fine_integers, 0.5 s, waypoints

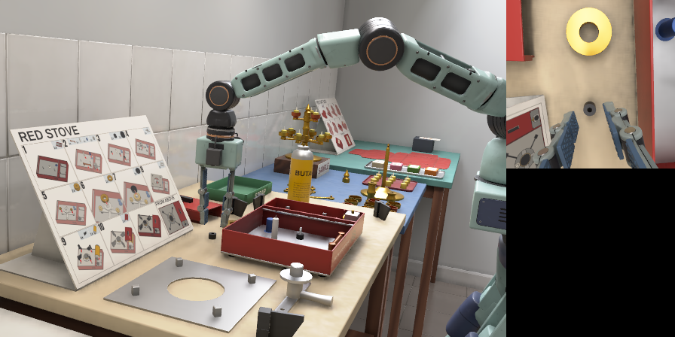R 646 228 875, 0 1 -100, -98 -18 0, 36. Base. Camera 110 1331 1236, 37 -91 -19, -92 -39 8
64589,22753,87510,-24115,20031,17,3602,0,0,0

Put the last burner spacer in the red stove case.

64747,22736,84288,-24020,20133,14,3602,3,15,0
